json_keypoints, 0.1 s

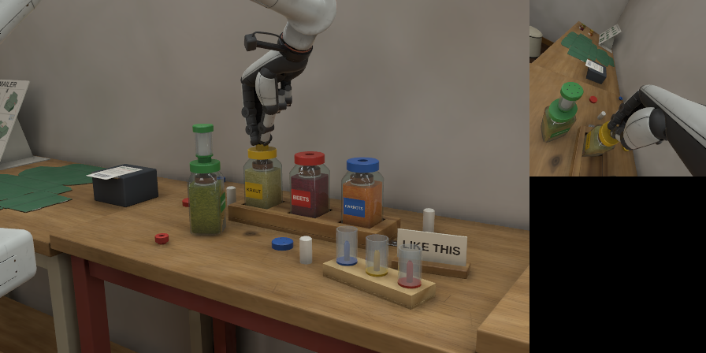R 605 -351 177, 7 6 -100, 70 70 9, 0, tips 21 62 175, 35 74 178, 8 70 175, -14 58 83, -30 58 75. Base. Camera -568 -696 393, 93 27 -24, 27 -96 -3
{"arm": {"points": [596.6, -358.1, 296.8, 598.0, -358.3, 176.4, 612.1, -344.2, 178.2], "thumb": [21.0, 62.4, 175.0], "index": [34.8, 73.5, 178.5], "middle": [8.0, 70.3, 175.1], "ring": [-13.6, 58.0, 83.1], "little": [-30.2, 58.1, 75.0]}, "base": [0.0, 0.0, 0.000]}

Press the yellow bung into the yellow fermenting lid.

{"arm": {"points": [599.3, -358.3, 300.7, 600.0, -358.4, 180.2, 614.1, -344.3, 182.0], "thumb": [27.3, 104.9, 151.5], "index": [27.5, 49.1, 167.2], "middle": [6.7, 51.8, 164.7], "ring": [-14.6, 58.8, 80.4], "little": [-30.2, 59.1, 72.0]}}
